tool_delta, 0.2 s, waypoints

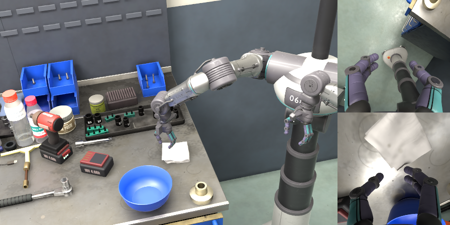R -72 911 1078, -1 100 -1, 86 0 -51, 30, tips 0 -21 96, 8 20 97, -8 20 97. L 313 753 891, -23 97 -12, -59 -5 80, 45, tips 0 29 96, 8 -27 97, -8 -28 97. Camera 985, -4 58 81, 100 7 0

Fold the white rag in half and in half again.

R494502514501496517499t500500500i500500500m500500500 L500500500500500500501t500500500i500500500m500500500
